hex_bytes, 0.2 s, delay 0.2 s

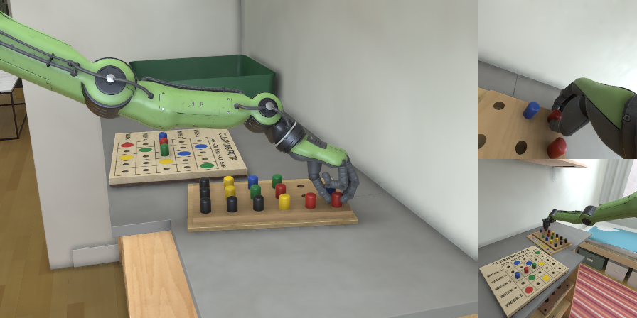R 186 453 1001, 22 97 -5, 95 -22 -22, 15, tips 15 32 124, 23 63 125, 6 62 125, -10 40 64. Base. Camera 1299, 0 35 94, 100 1 0

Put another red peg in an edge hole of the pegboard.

80383A6F18017DA87FFED8008008008008008008008008008008007EB800800800
